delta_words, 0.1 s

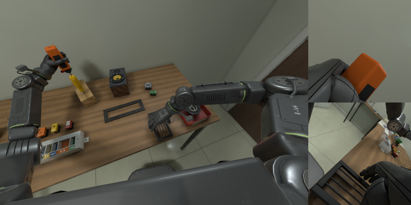R 33 490 220, 0 100 0, -94 0 -35, 81, tips 12 -10 103, 18 89 104, 4 90 105, -11 90 102, -23 87 86. L -443 271 495, 85 -7 52, 52 20 -83, 25, tips 21 -3 104, 17 -44 99, 4 -38 92, -9 -36 91, -23 -43 90. Base. Camera 523, 0 80 60, 100 0 0

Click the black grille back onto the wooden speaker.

R right 0 close 1t500500500i500500500m500499500r500500500l499502500 L down 3 near 1 tipaway 0 close 15t492493501i500515492m501509490r501510490l506509495 B500500500
